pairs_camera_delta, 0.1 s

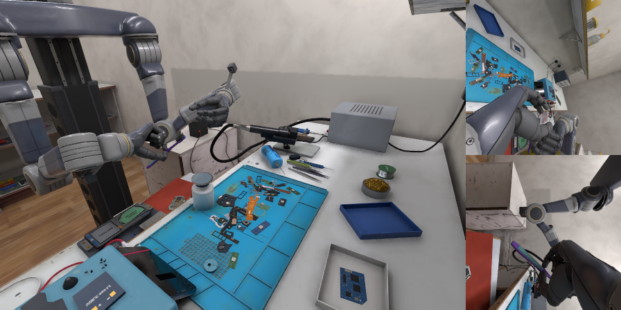R -186 -11 651, 75 31 58, -25 -69 68, 1, tips 18 34 106, 19 56 108, 7 45 63, -10 43 56, -22 42 51. L -101 -124 634, -78 25 -58, -59 -62 52, 24, tips 15 -27 124, 24 -66 125, 6 -66 125, -10 -40 66, -22 -39 60. Base. Camera 1149, -4 -89 -45

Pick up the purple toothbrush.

R: position x=+3 y=-21 z=-20 rotation rx=+3.7 ry=+2.1 rz=-7.8 grip=-1 thumb thumb_x=+0 thumb_y=+4 thumb_z=-2 index index_x=+0 index_y=-4 index_z=-2 middle middle_x=+0 middle_y=+0 middle_z=+0 ring ring_x=+0 ring_y=+0 ring_z=+0 little little_x=+1 little_y=-1 little_z=+1 | L: position x=+0 y=+0 z=+0 grip=-1 thumb thumb_x=+0 thumb_y=+0 thumb_z=+0 index index_x=+0 index_y=+1 index_z=+0 middle middle_x=+0 middle_y=+0 middle_z=+0 ring ring_x=+0 ring_y=+0 ring_z=+0 little little_x=+0 little_y=+1 little_z=+0 | base forward=+0 left=+0 turn_left=+0.0
